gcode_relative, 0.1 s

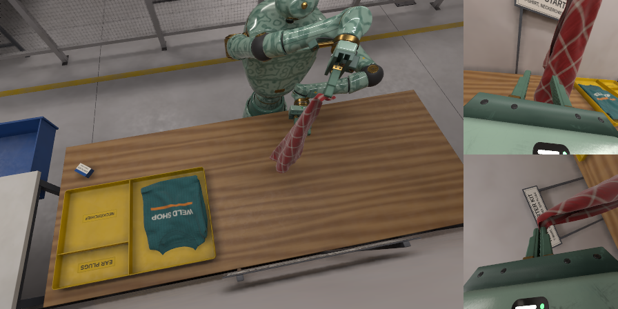R 627 -88 632, 79 -50 -37, -30 21 -93, 2. L 547 -41 277, 96 -27 -4, -27 -96 1, 41. Base. Camera 991 -414 1137, -42 6 -91, 18 98 -3

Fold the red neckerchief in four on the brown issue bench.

T1 G91 G1 X0.0 Y0.0 Z0.0 A0.0 B0.0 C0.0 S0.0
T2 G91 G1 X4.7 Y-1.4 Z3.5
